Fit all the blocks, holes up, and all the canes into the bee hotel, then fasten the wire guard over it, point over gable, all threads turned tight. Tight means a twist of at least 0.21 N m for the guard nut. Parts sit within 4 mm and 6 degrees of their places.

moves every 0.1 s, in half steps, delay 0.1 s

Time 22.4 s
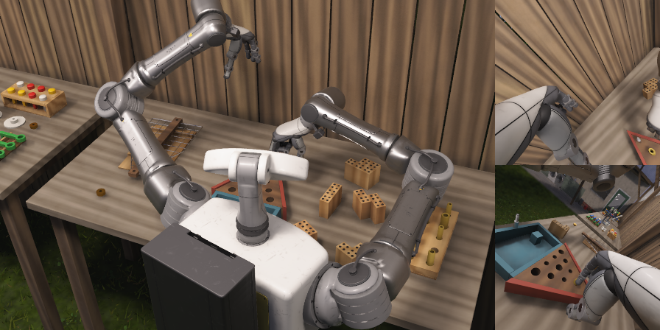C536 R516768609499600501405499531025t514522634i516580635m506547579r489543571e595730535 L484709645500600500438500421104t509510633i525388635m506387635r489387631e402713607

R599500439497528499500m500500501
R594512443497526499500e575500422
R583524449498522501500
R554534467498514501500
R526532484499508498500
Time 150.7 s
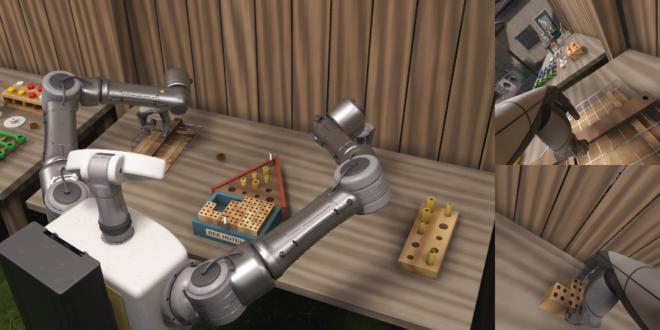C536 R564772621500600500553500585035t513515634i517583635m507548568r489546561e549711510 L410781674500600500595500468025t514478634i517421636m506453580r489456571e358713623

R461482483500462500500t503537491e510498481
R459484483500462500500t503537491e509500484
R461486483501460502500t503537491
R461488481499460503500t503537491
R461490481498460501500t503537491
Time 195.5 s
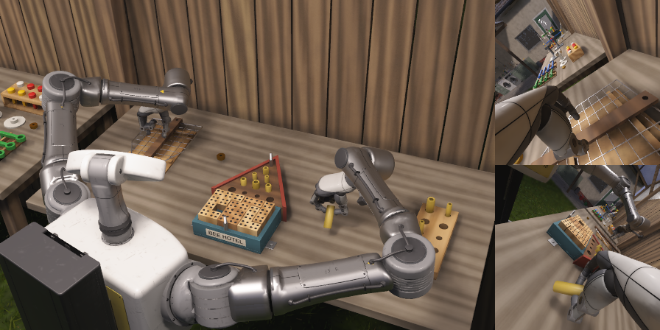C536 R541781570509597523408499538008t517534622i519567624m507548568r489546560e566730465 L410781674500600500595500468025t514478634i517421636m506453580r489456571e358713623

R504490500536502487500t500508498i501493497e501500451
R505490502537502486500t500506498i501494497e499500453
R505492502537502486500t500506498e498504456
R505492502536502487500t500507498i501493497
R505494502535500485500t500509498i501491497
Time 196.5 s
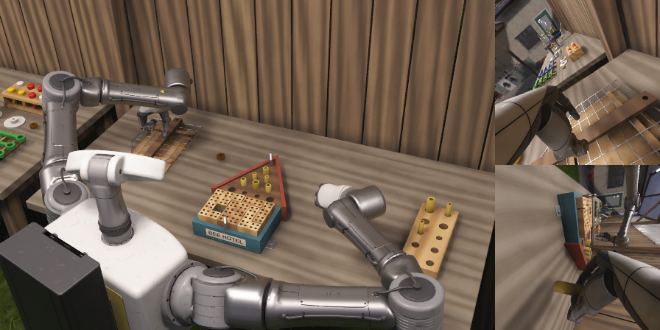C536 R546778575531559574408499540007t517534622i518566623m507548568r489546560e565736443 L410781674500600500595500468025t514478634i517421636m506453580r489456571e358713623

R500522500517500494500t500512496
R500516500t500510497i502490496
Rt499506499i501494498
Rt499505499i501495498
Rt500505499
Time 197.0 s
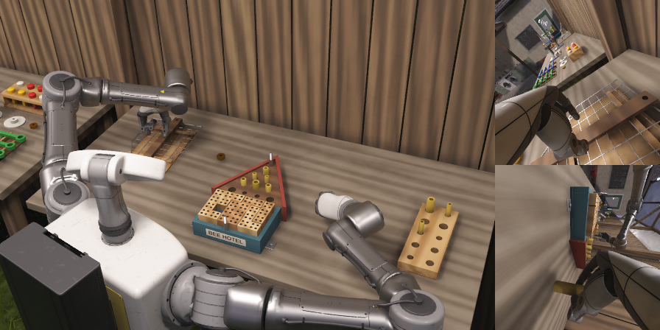C536 R546781575533553578408498540008t517534622i518567623m507548568r489546560e565742441 L410781674500600500595500468025t514478634i517421636m506453580r489456571e358713623

Rt500505498
Rt500505498
R497498499t500505498
R496498500t500506499
Rt500506499
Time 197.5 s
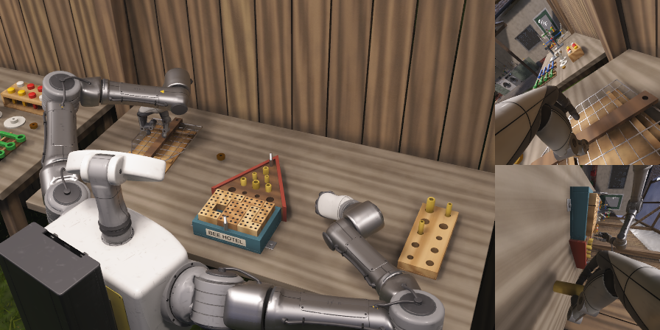C536 R546781575533553578408498540008t517534622i519567623m507548568r489546560e565742441 L410781674500600500595500468025t514478634i517421636m506453580r489456571e358713623

Rt500506499
Rt500506498
Rt500506498
R499504498t500506498
R499514498t500505498
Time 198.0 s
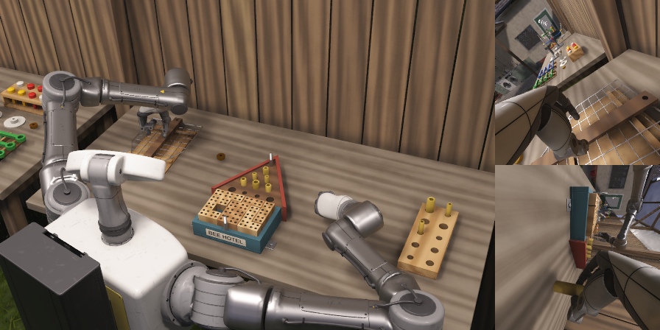C536 R546782575533553578408498540008t517534622i519567623m507548568r489546560e565742441 L410781674500600500595500468025t514478634i517421636m506453580r489456571e358713623

R497522499t500505499
R497520499t500505499
R499514496t499503499i500497499
R499508496t500500499i500500501
R497504499i500501500
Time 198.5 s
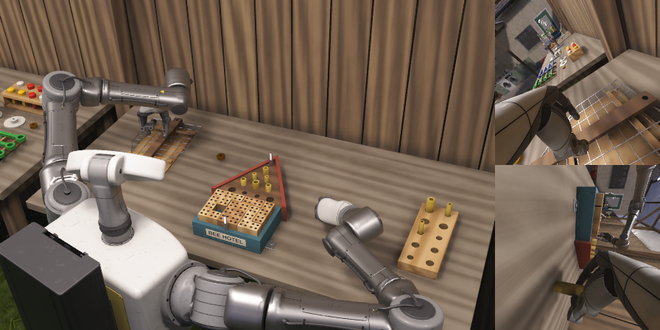C536 R546786575533553578408498540009t517533622i518567623m507548568r489546560e565745441 L410781674500600500595500468025t514478634i517421636m506453580r489456571e358713623

Rt500499500
Ri500501499
Rt500498500
Rt499495500i499505500m500500501
Rt499493500i499508500m500499506r500498505
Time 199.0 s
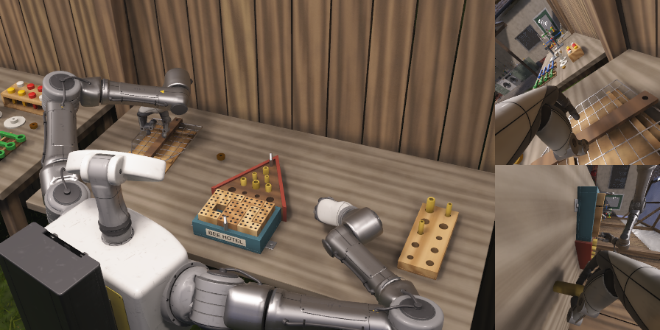C536 R546787575533553578408498540012t517531622i518569623m507548568r489546560e565746441 L410781674500600500595500468025t514478634i517421636m506453580r489456571e358713623

R498496494r500499506
R496490491m500500507r500499506
R492478486m500500506r500499506
R488466479m500500505
R487456473m500500503r500499503
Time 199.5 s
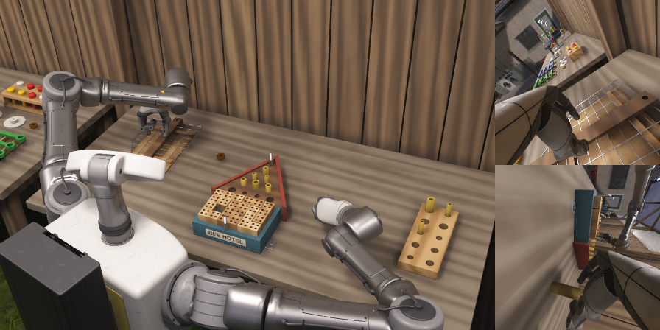C536 R545784573533553578408498540021t515525622i517577623m507547578r489544569e565744440 L410781674500600500595500468025t514478634i517421636m506453580r489456571e358713623

R486452469m500500502
R489460476
R493480488
hold
hold
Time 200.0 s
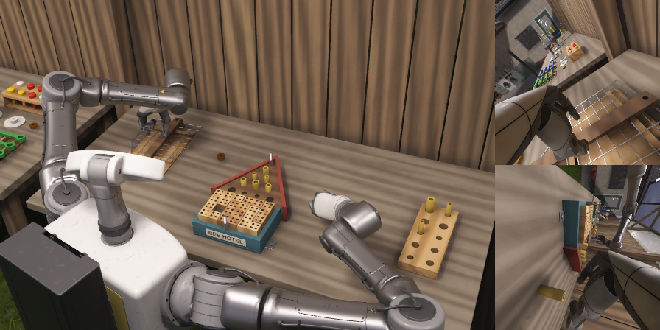C536 R543776568533553578408498540021t515525622i517577623m507547580r489543571e563737434 L410780674500600500595500468025t514478634i517421636m506453580r489456571e358713623

hold
Rt500499502i500501502
Rt498494507i498509508
Rt496482512i498522512
Rt494472510i499529508
Rt495474504i501524502
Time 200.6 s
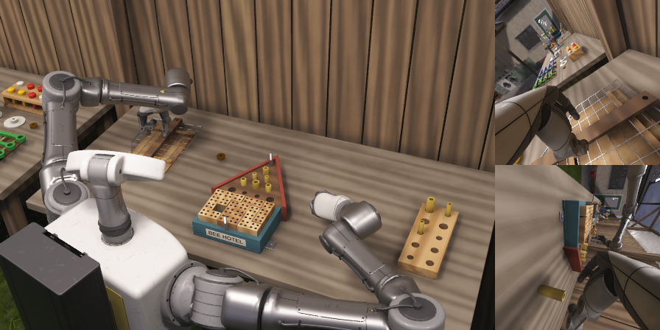C536 R543776568533553578408498540035t514517630i515588632m507547580r489543571e563737434 L410781674500600500595500468025t514478634i517421636m506453580r489456571e358713623

hold
Rt499493498
hold
hold
Rt500499500
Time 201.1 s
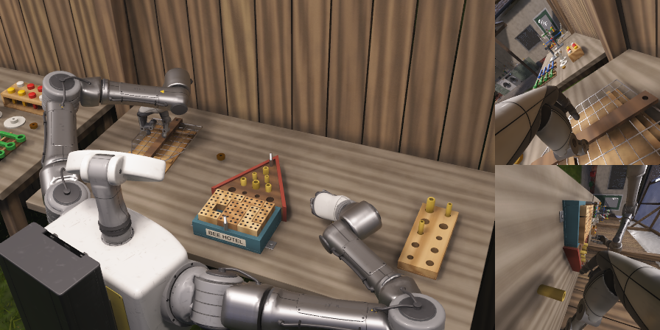C536 R543776568533553578408498540073t509491633i516612634m507547580r489543571e563737434 L410781674500600500595500468025t514478634i517421636m506453580r489456571e358713623

hold
hold
hold
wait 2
R499492503489510504500t500503500i500495501
R498488507478520510500t501506500i500491501
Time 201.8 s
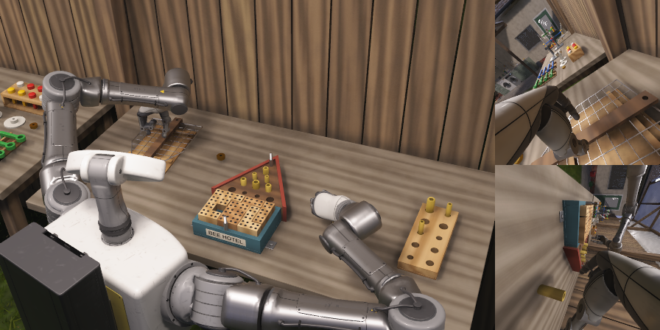C536 R543776568533554578409498540074t509490633i516612634m507547580r489543571e563737434 L410781674500600500595500468025t514478634i517421636m506453580r489456571e358713623

R497486510475526514500t501509501i500489501
R499486509473526514500t502510500i500490500
R499486509474526516500t502510500i500490500
R499486509475526518500t502511500i500490500
R501488508477526519500t502510500i500490500
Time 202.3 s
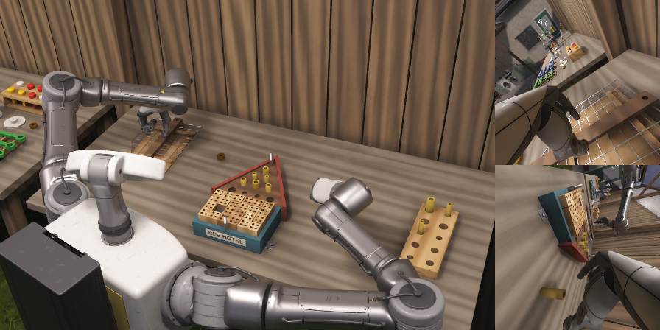C536 R544773570540574554420499560050t511505634i516595635m507547580r489543571e565736443 L410781674500600500595500468025t514478634i517421636m506453580r489456571e358713623

R503486507477526519500t502511500i500489500
R501488508478526521500t502511500i500489500
R501488508480526520500t502510500i500490500
R504490509481526522500t501508500i500495500
R505490509481526524500t499498500i500497499
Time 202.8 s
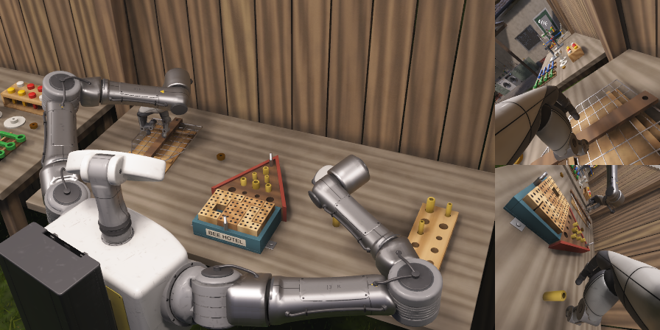C536 R544771572534589529437499577026t514521634i516579636m507547580r489543571e566733453 L410781674500600500595500468025t514478634i517421636m506453580r489456571e358713623

R505494509483526523500t500509498i501486497m500500498r500500499
R505498509483526523500t500499500i500499500m500499500r500500501
R505500507484526525500t500503501m500500501e500492528
R504504505487526527500t500505500i500498500m500500501r499500500
R504506505489526528500t501518497i502483496m500500497r500500497
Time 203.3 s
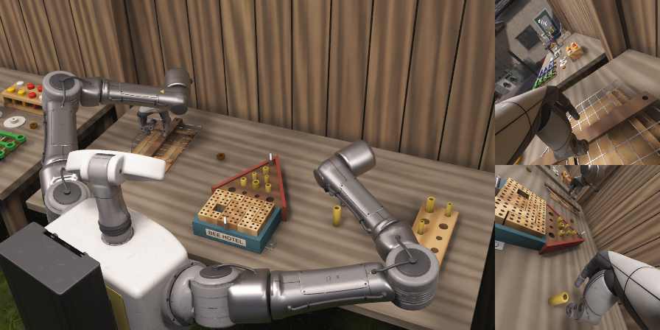C536 R545772573515599507459500591019t514525634i517574635m507547580r489543571e566731462 L410781674500600500595500468025t514478634i517421636m506453580r489456571e358713623

R503510503491524527500t500501500i500501500m499500500r501500500
R504514500494518519500t499494501i499508502m500500501r500500501
R502518499497510510500
R499512498
R499504498500502500500
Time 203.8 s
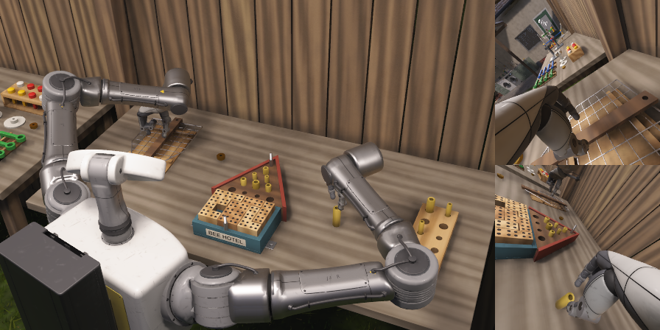C536 R545776574500600500472500596020t514525634i517575636m507547580r489543571e566733463 L410781674500600500595500468025t514478634i517421636m506453580r489456571e358713623

hold
R499498498500500500500
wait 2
R503508501
R505520502t500502500i499497500
R503526501t501505500i500494500
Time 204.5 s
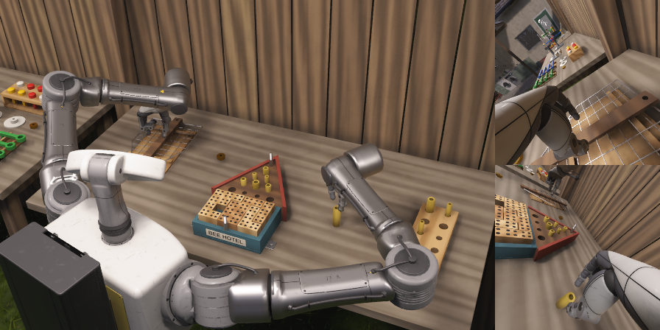C536 R545776574500600500472500596020t514525634i517575636m507547580r489543571e566733463 L410781674500600500595500468025t514478634i517421636m506453580r489456571e358713623

R499526498t501505500i500493500
R499522496t501505500i501493500
R499518498t501504500i501493500
R499510498t501504500i501493499
Rt500501500i500497499
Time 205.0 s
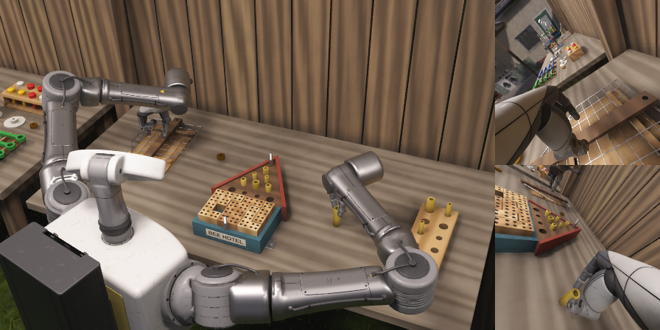C536 R546783575500600500472500596010t515531634i517567636m507547580r489543571e567737463 L410781674500600500595500468025t514478634i517421636m506453580r489456571e358713623

Rt501513496i502486495m500500498r500500499
Rt503526490i505474489m500500496r500500497
Rt504535485i506467483
Rt504533486m500500497r500500497
Rt504533486i507466483m500500497r500500497
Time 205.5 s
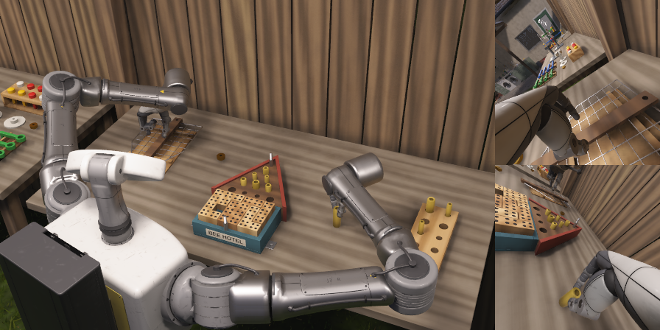C536 R546783574500600500472500596006t516533634i517564635m507547577r489543568e567737463 L410781674500600500595500468025t514478634i517421636m506453580r489456571e358713623

Rt503533486m500500497r500500497
R497494499t503533486m500500497r500501497
R494476500t503533486m500500497r500501497
R484456504500498500500t504533486m500500497r500501497
R460442513500494500500t504533486m500500497r500501497
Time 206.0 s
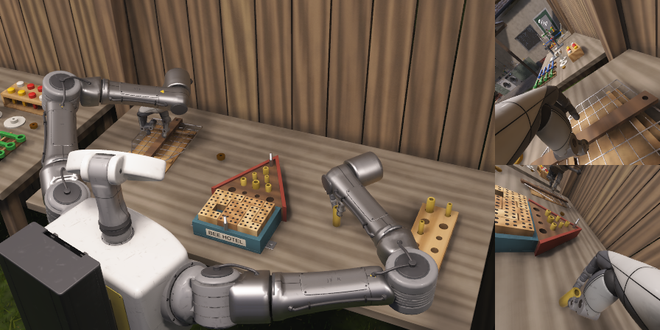C536 R546781575500600500472500596007t516533634i517564635m507547573r489544564e567736464 L410781674500600500595500468025t514478634i517421636m506453580r489456571e358713623

R432438524500488500500t504533486m500500497
R414448533500484500500t503533486m500501497r500501498e493478560
R405464536500482500500t503533486r500501499e490484570
R398476536500482500500t503533486r500501499e488492571
R396482535501484502500t503533486
